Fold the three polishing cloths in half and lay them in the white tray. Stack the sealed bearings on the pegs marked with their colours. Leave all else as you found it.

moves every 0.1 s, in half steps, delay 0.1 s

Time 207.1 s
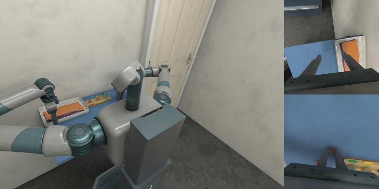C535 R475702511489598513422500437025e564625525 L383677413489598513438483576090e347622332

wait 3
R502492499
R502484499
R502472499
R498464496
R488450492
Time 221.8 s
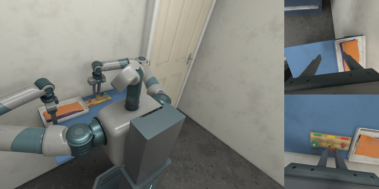C535 R426683496490599513422501437025e514613520 L383678413489599513438483576090e347622332

R453498457
R467500468
R478502479
R488506488
R492512491
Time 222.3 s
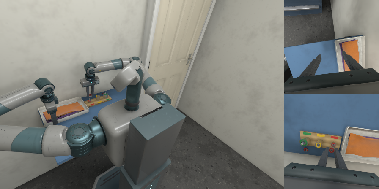C535 R417683488490599513422500437025e502613515 L383677413489598513438483576090e347622332

R495518493
R498520494
R501514497
hold
R502500499
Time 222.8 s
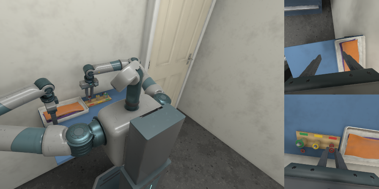C535 R416687487489599513422500437025e500615514 L383677413489599513438483576090e347622332

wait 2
R503500501
R503502501
R503504501
R502506499
R502506499
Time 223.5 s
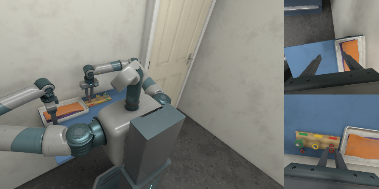C535 R416688487489599513422500437025e500615514 L383677413489598513438483576090e347622332

R502508499
R503510501
R501514502
R501518502
R501516502
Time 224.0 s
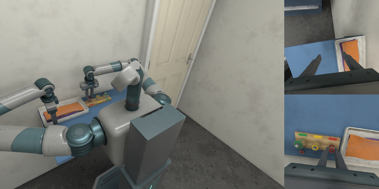C535 R416690487490599513422500437025e500616515 L383677413489598513438483576090e347622332

R500516500501500502500
R500518500
R500518500
R500516500
R500510500
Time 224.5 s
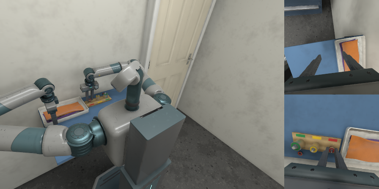C535 R416693487489599513422500437025e500619515 L383677413489598513438483576090e347622332

hold
hold
R500500500500500500514
hold
hold
